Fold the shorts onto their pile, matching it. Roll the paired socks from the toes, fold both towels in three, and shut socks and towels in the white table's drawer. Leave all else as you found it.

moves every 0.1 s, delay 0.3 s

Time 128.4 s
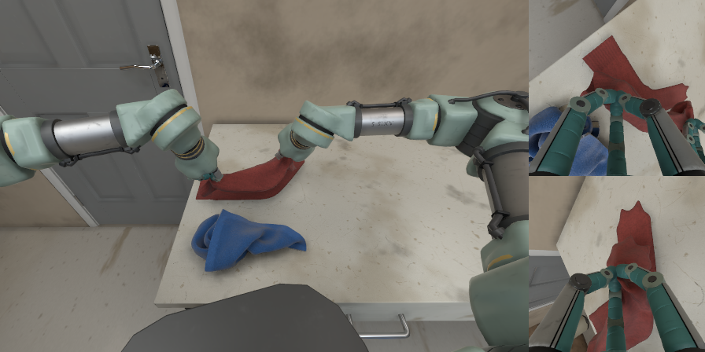C542 R518598385487573567514568428000t500494647i508501647m493501647e594548330 L468598359504588546507453588000t500504648i506497646m494496648e402547300 E485542

R499499499
R499499500 L500499500
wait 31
R500498503 L500498503
R502499508 L502497508
R503499514 L503495514
R504500518 L504494518
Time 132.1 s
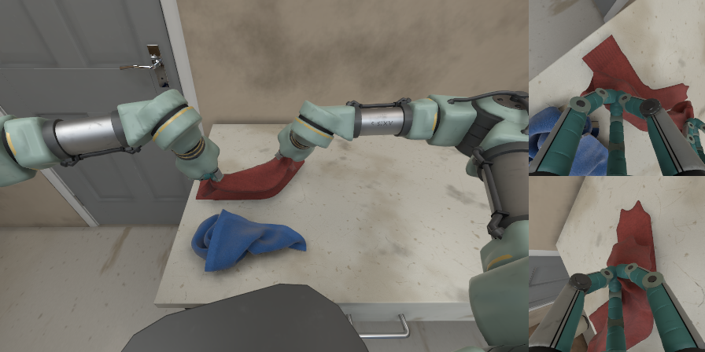C542 R518599385487573567514568428000t500494647i508501647m493501647e594548330 L468598359504588546507453588000t500504648i506497646m494496648e402547301 E485542

R505500521 L505494521
R506501522 L506494522
R506501523 L506494522
R506501522 L506493522
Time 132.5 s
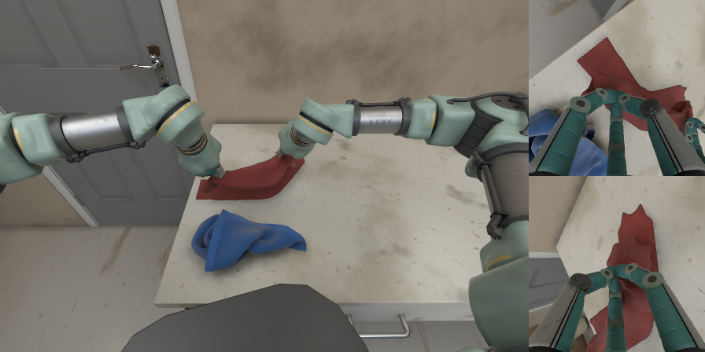C542 R519599389487573567514568428000t500494647i508501647m493501647e594549330 L469597364504589546507453588000t500504648i506497646m494496648e405547302 E485542

R505502520 L505494520
R504502518 L505494518
R503502514 L504496513
R502502510 L504496509
